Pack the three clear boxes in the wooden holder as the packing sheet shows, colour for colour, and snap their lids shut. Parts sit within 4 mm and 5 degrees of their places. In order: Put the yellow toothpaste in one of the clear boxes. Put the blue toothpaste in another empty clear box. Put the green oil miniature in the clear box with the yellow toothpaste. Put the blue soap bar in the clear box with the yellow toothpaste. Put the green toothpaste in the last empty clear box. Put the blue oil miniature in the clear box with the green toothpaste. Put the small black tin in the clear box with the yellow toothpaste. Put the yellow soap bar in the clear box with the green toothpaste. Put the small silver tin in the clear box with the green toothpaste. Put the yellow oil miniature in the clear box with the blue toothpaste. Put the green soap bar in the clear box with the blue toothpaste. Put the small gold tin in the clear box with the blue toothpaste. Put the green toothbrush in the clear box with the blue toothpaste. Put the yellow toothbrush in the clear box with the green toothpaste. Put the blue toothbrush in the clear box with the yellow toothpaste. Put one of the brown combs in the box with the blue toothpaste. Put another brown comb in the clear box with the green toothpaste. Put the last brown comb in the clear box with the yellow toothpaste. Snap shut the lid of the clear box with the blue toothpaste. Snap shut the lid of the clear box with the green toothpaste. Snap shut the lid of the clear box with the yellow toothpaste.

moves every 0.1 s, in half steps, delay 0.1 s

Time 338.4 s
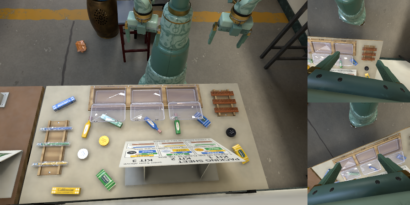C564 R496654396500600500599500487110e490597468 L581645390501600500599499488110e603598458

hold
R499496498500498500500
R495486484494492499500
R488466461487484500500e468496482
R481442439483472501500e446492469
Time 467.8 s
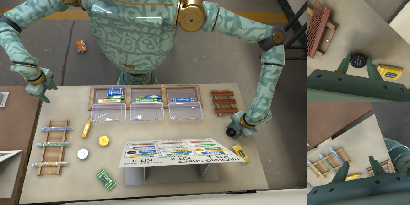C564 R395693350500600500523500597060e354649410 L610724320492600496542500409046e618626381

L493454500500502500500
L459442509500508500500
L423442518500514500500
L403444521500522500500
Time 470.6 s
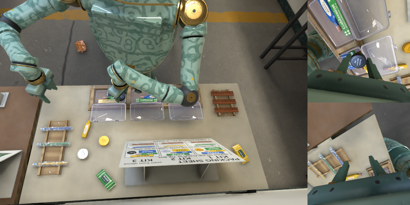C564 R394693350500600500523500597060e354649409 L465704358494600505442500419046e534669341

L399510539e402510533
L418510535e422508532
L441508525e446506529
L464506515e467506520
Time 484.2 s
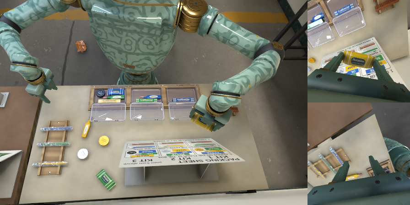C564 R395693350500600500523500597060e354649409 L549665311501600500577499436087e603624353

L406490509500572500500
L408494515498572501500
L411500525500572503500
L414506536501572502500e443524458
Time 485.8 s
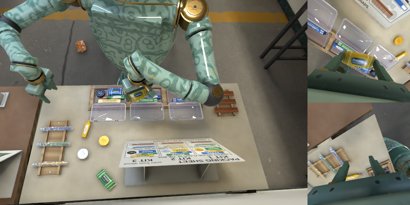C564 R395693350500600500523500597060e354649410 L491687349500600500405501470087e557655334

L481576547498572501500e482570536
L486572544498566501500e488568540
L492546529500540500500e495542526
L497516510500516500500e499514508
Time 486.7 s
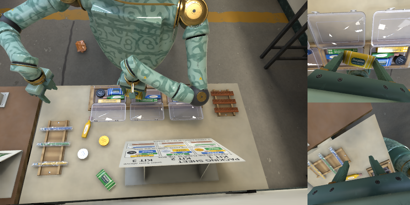C564 R394693350500600500523500597060e354649410 L487704359500600500402501522087e553667341

B495499517
B490499535
B486498550
B483497559
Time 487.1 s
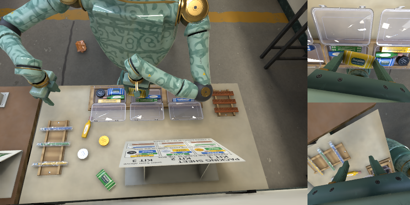C564 R401694347500600500516500599060e356649405 L492704362501600500401501515087e558667346

B483497561
B485497556
B488498543
B492499527
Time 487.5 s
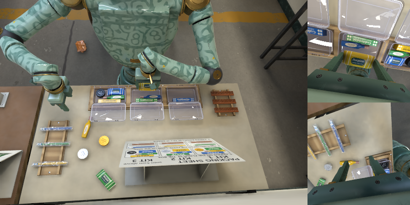C564 R417693340500600500498500600060e364649387 L504704372500600500400500497087e574667370

hold
hold
hold
hold
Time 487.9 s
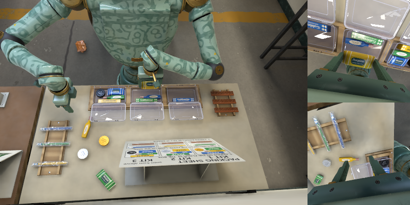C564 R419694339500600500496500600060e365649386 L506704373501600500400501495087e575667373

hold
L500510500
L499522498
L500520500
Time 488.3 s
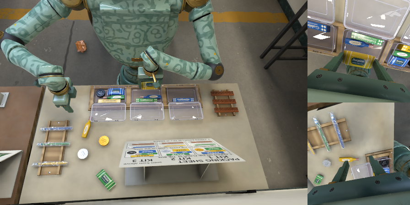C564 R419694340500600500496500600060e365649386 L505706373501600500400501495087e575669374

L500514500498502501500
hold
L500502500500500500500
hold
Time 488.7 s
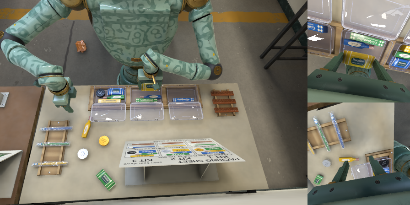C564 R419693340500600500496500600060e365649386 L505708373500600500400500496087e575671376

hold
hold
hold
L501498502
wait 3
L498520504
L498538507
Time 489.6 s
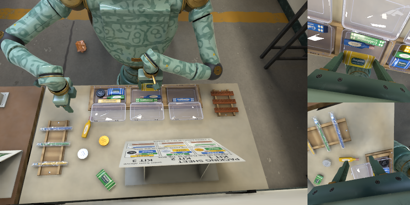C564 R419693340500600500496500600060e365649386 L506708373500600500400500496087e575671376

L497536510498502501500e498536537
L499524508e499528528
L501518504e499518521
L501518502
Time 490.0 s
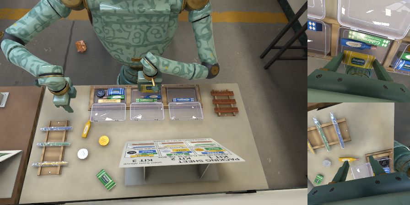C564 R419693340500600500496500600060e365649386 L505715374500600499400500496087e575678383

L498522501
L498524501
L500518500
L501510502501500502510
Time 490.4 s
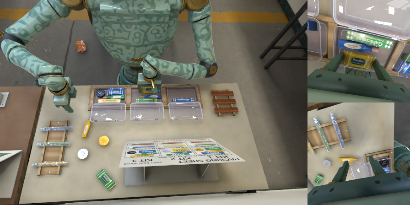C564 R419693340500600500496500600060e365649386 L505720374500600499400500496087e574681386

L501506502501500502505
hold
hold
L500494500
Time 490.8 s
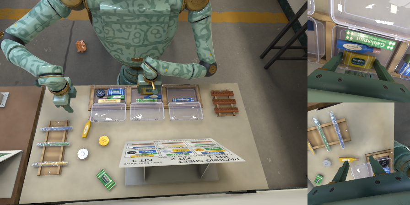C564 R419693340500600500496500600060e365649386 L505721374499600500400499496092e575682388

L500472500
L496452501
L472458499e470476455
L444478500500500500460e444490460
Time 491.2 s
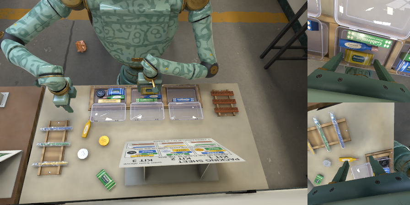C564 R419693340500600500496500600060e365649386 L504715374499600499400499496092e572677381

L430486498500500500460e430494465
L435488497500500500460e434492470
L462492499500500500460e459494483
L487496500500500500466e486498495
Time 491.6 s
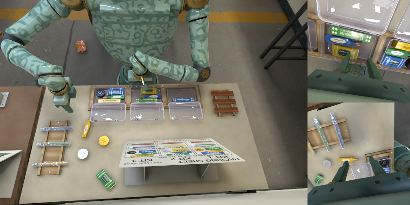C564 R419694340500600500496500600060e365649386 L491712374500600500400500497035e560676375

hold
L501500502500500500486
hold
L500504500
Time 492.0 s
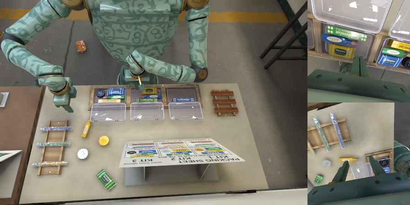C564 R419693340500600500496500600060e365649386 L490712374500600500400500496000e560676375

L500532500
L501560502
L510546503
L518516501
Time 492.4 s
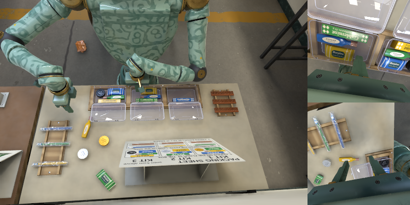C564 R419694340500600500496500600060e365649386 L491720374500600500400500497000e561682382

L520502500e521506514
L521500501e518506514
L515500503e514502509
L508498501
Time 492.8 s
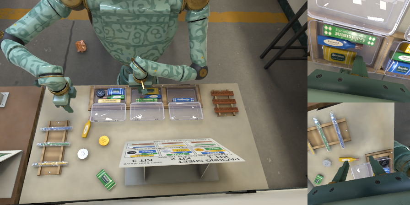C564 R419693340500600500496500600060e365649386 L495720374500600500400500497000e564682384

L500494500
L494488499
L493490500
hold
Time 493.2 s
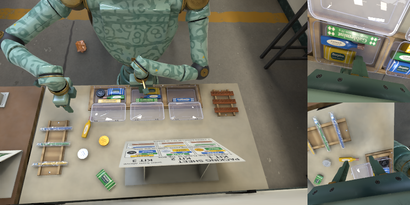C564 R419693340500600500496500600060e365649386 L495719374500600499400500497000e564682383

hold
hold
R508496471499528498500 L500462500
R515494441500558497508 L504426499500496500500
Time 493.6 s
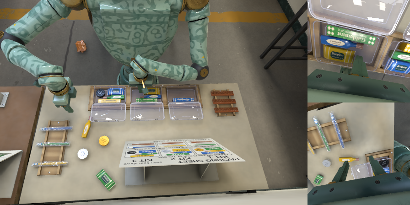C564 R420693338500600500504500600060e366649384 L494716374500600499400500496000e564679380

R520492427499570496500 L530416490500474500500
R521494429499570496500 L555420480501452502500
R519494430498568497500 L573426477501442502500e572424470
R519496430498568497500 L582436472502438499540e581430488
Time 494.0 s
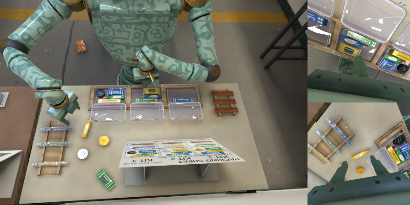C564 R423692322502600499552500585068e373649374 L504699370499600499405499468000e574663369

R519506430498570497500 L590452469502438499540e589440510
R518516431496570498500 L596466467502438499540e593450529
R516528435495570496500 L600480466503438500530e594464547
R515538438495570496500 L602492465500438500500e587472557
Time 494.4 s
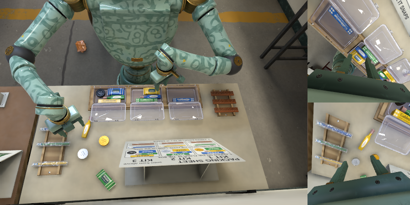C564 R427695307503600496587499549068e382650367 L524691363499600500429499430060e593653375

R513546442494572499500 L602498462500440500500e577478564
R513546447496568501500 L602500465502440499500
R510538460494556499500 L602502465502440499500
R507530470494542499500 L602504465500438500500
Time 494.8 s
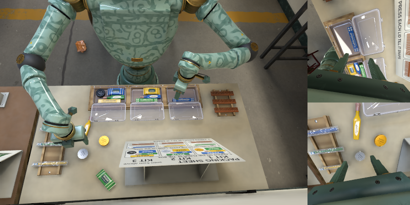C564 R430705296500600493600500503068e392653362 L545692355499600500467500406060e609647388

R504520482497526500500 L600506466500440500500
R503512490498516501500 L594506468499444498500
L558502481499466498500
R499500498 L520500493
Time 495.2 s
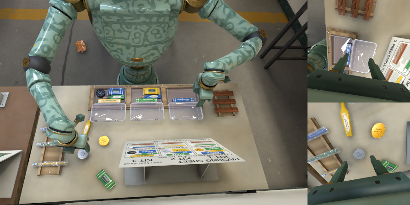C564 R430708293498600492599501489068e395654360 L564693349500600500504500400060e616643398

R497500500499500498500
L498500501500500500500
hold
hold
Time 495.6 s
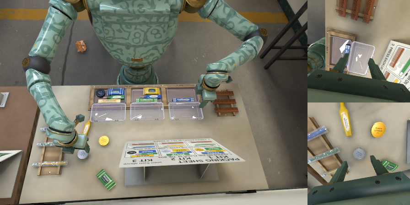C564 R430708293499600491599500489068e395654361 L564693349500600500505500400060e616643398

hold
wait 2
R502524503
R502550503
R501564504
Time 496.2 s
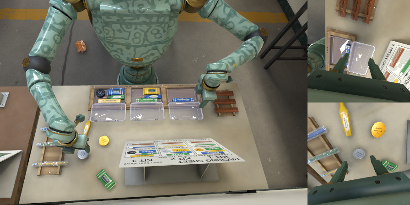C564 R430711293499600491599500489068e396656361 L564693349500600500505500400060e616643399

R501560502
R501544502
R498524501
R498512501
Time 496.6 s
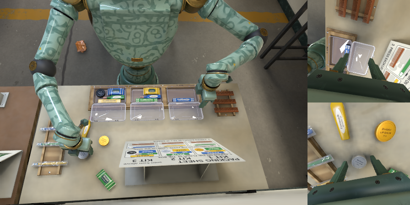C564 R430722293499600492599500489068e398659362 L564693349500600500505500400060e616643399

hold
hold
R501498502500500500468
hold
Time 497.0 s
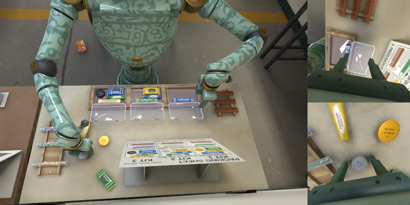C564 R430724294499600491599500489064e398660362 L564693349500600500505500400060e616643399

hold
hold
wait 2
R500476500
R502454503500494500500
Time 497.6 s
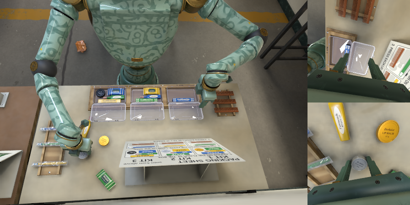C564 R430723294499600492599500489046e398660362 L564693349500600500505500400060e616643399

R515450513500470500500
R529460525500444500500
R537464532500430500500
R538466534501428502500
